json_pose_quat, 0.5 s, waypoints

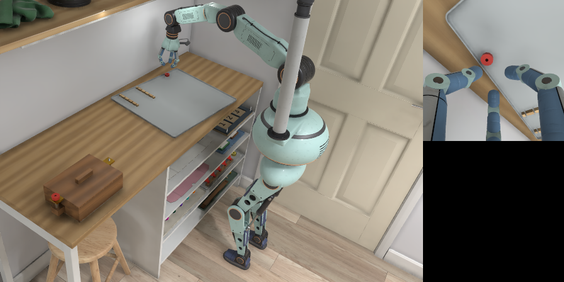R 693 -77 91, 5 0 -100, -39 92 -2, 36, tips 0 -26 147, 23 13 147, -22 13 147. Base. Camera -463 1525 1115, 37 -71 -60, -83 -54 13
{"arm": {"position": [0.693, -0.077, 0.091], "rotation": [0.023, -0.198, 0.980, -0.007], "gripper": 0.036, "thumb": [0.000, -0.026, 0.147], "index": [0.023, 0.013, 0.147], "middle": [-0.022, 0.013, 0.147]}, "base": [0.000, 0.000, 0.000]}

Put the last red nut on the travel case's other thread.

{"arm": {"position": [0.699, -0.087, 0.029], "rotation": [0.026, -0.210, 0.977, -0.010]}}
